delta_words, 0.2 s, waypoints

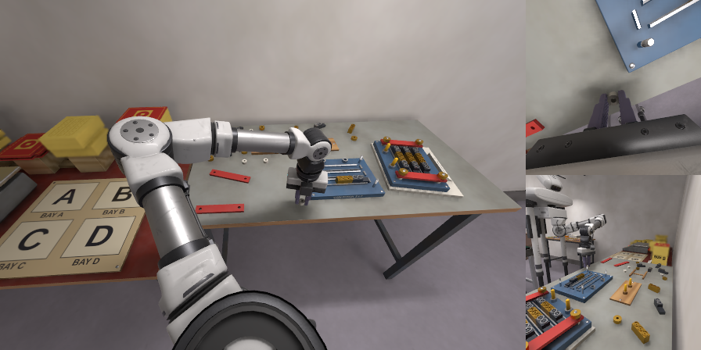R 127 516 396, 0 100 0, 98 0 -18, 19. Base. Camera 552, 0 71 70, 100 0 0

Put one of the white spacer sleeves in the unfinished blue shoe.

R right 10 up 44 away 9 ccw 3 close 6
